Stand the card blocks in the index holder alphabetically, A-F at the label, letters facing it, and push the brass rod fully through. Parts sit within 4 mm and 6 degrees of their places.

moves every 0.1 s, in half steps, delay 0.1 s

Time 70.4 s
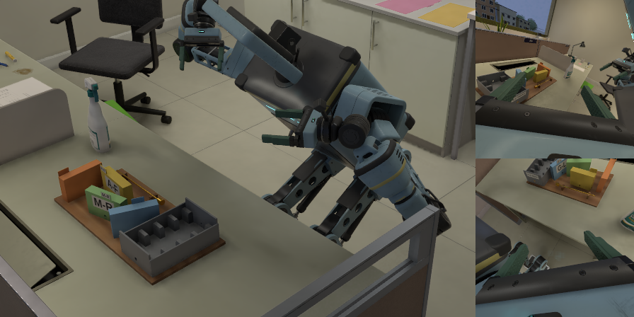C532 R459727753491574433401501515110e443741841 L510718644406508533533492594110e609773611

hold
R500496500 L500496500
R502486500e504488502 L502486500e508482503
R502474502e504476504 L502474502e514468505
R502466502e506466504 L502464502e514456507
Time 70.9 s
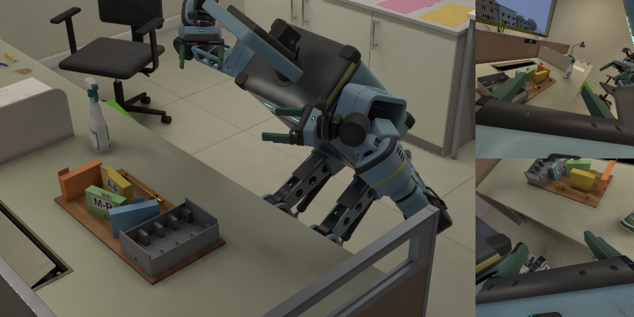C532 R459724753491574433401501515110e444738842 L510714644406507533533492594110e610769611

R500458500500500500500e509454509 L502456500e514448507
R500448500e515442513 L500448500e514438505
R502444500e517436515 L500444500500500502500e512436503
R500452500e513446511 L500452500e510446503
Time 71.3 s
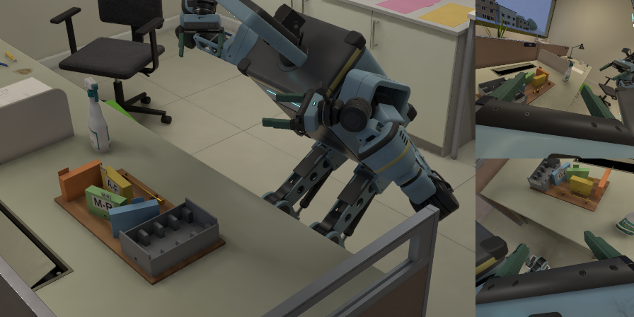C532 R459713753491574433401501515110e447725844 L511703644406507533533492594110e613756612

R500460500e508458507 L500462500e508456505
R500464500e506464504 L500468500e506460504
R500468500e506466504 L500468500e504464504
R500468500e508466507 L500468500e504464504
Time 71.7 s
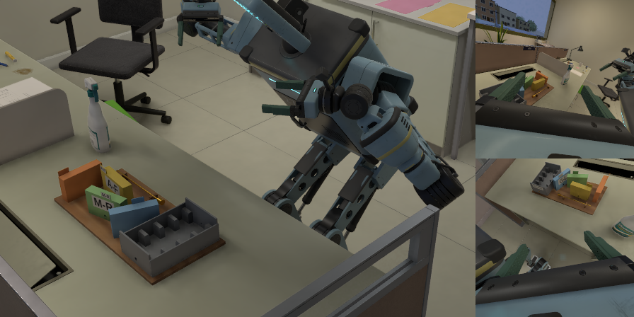C532 R459705753491573433401501515110e449717845 L511695644406507533533493594110e614747612

R498466500e508462507 L500466500e504462504
R498462500e510458507 L500462500e504456502
R500462498e510458507 L500462500e504456502
R500464498e508462507 L500466500e504460502
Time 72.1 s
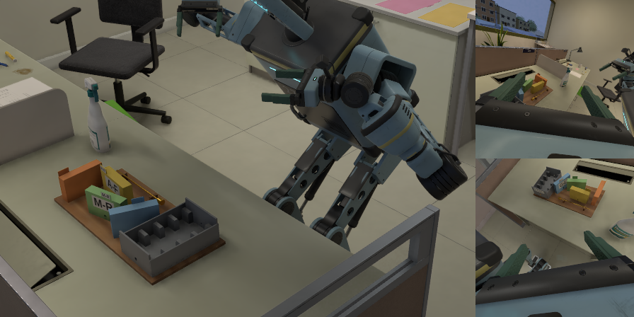C532 R459697753491574433401501515110e451707847 L511687644406507533533493594110e615738613

R500466500e508464505 L498468498e502464502
R500466500e508462507 L498466498e502462502
R500466500e508460507 L500464500e502460502
R500464500e508458507 L500464500e504458502
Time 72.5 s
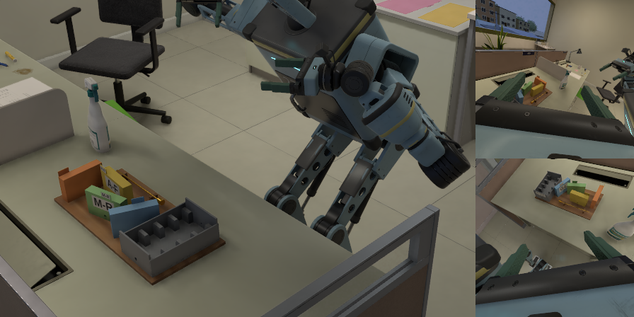C532 R459689753490574433401501515110e453699848 L510679644406507533533493594110e616730613

R500462498e508458507 L500464500500500498500e504456502
R498460498e506456504 L500462500e504454502
R498466500e502464502 L498468498e506458504
R498476500e498476500 L498478498e508468505
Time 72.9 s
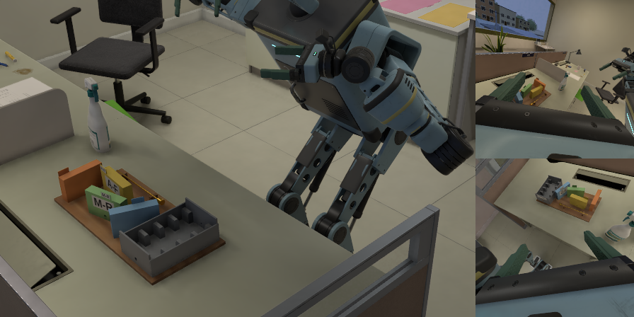C532 R459681753491574433401501515110e454689849 L510672644406507533533492594110e617720614

R500488498e500486500 L498488498e506480502
L500496500
R500500500 L500500500
hold
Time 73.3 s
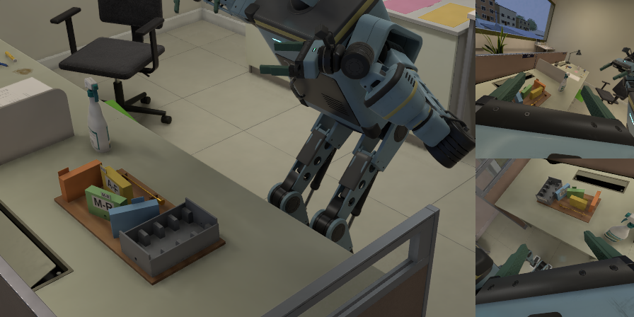C532 R459680753491574433401501515110e454688849 L510670644406507533533492594110e618718615

hold
hold
B501501501
B503505505
B507511510
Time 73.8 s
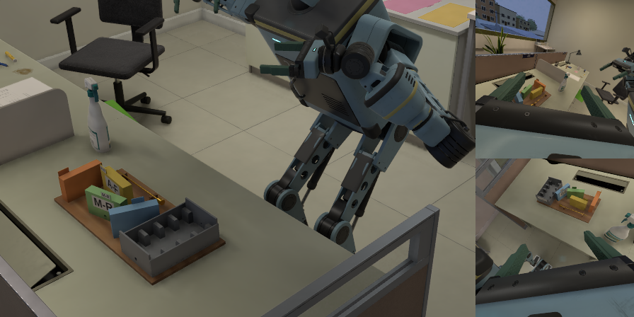C532 R459680752491573433401501514110e453688848 L511670643406507533532492594110e619718614

B511517516
B514522520
B516527525
B518531528
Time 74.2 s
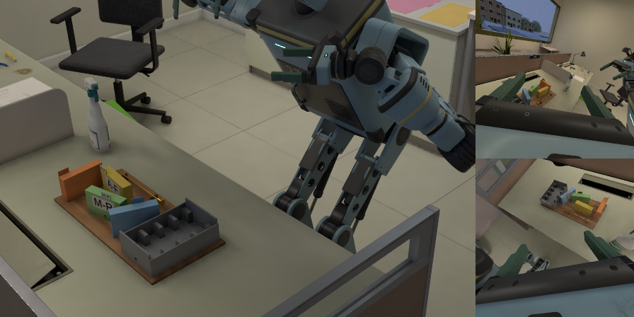C532 R460680735495573432400501508110e449688830 L518670629404507527526492596110e628718607

B520533530
B522535532
B522536534
B522536534
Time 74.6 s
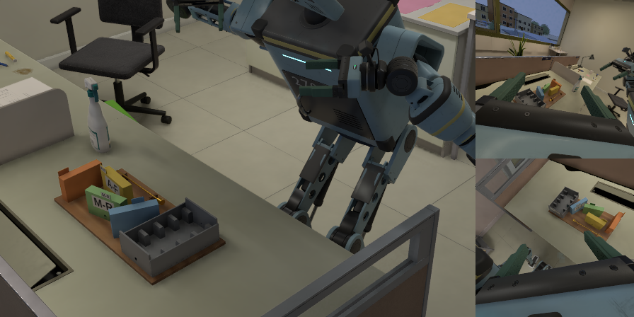C532 R464680707502574432400501498110e444688801 L533670607402507517517492598110e644718596

B521535532
B520533531
B518530528
B516527525
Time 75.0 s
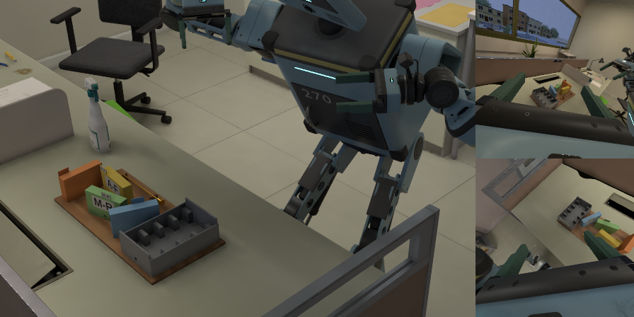C532 R472680681508574433401501489110e443688773 L549670588401507508508492599110e661718588

B514522521
B511517516
B507511510
B504506505
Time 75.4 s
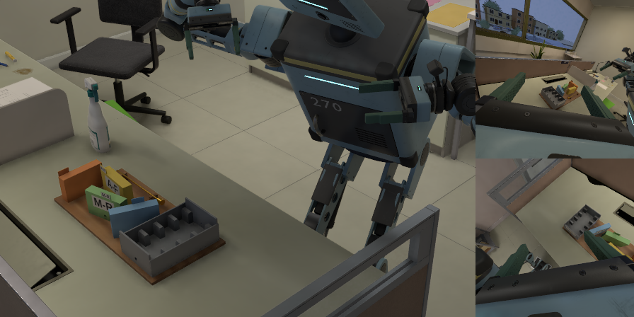C532 R477680667511574433401501484110e443688758 L559670578400507503503492600110e670718583

hold
hold
hold
hold
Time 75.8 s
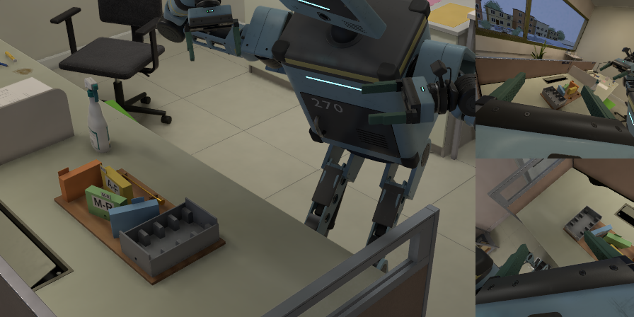C532 R477680666511574433401501484110e443688757 L559670578400507503502492600110e671718583

hold
hold
hold
R496500498
R494502498
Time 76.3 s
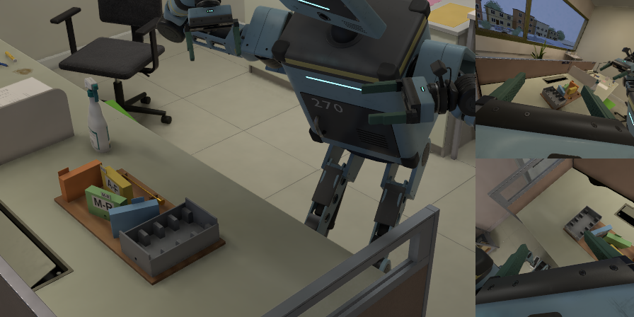C532 R477680666511573433401501484110e443688757 L559670578400507503502492600110e671718583

R490502495
R486502493500498500500
R484504493502498500500
R481506491502498500500
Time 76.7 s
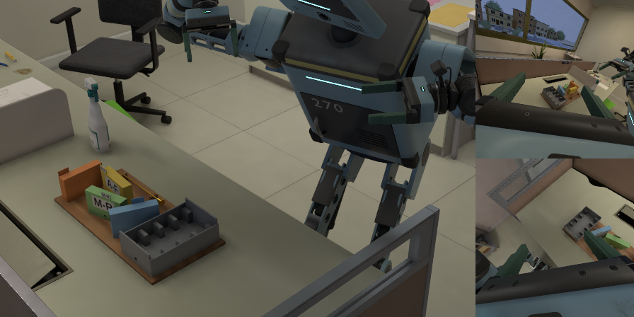C532 R474680665512574433401501483110e442689756 L559670578400507503502492600110e671718583

R479508489502498500500e497510492
R477510486502498500500e495512488
R473510486502498500500e495510488
R471514484504496502500e495508490 Le502500500
